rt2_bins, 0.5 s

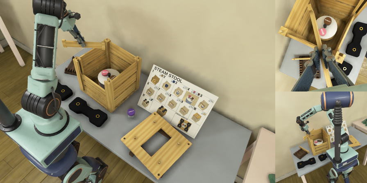R 471 228 369, 23 -33 -91, -83 -56 -1, 8. Base. Camera -162 -535 1116, 55 32 -78, 56 -82 6

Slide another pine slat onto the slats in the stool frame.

0 98 79 131 128 127 56 255 128 128 128
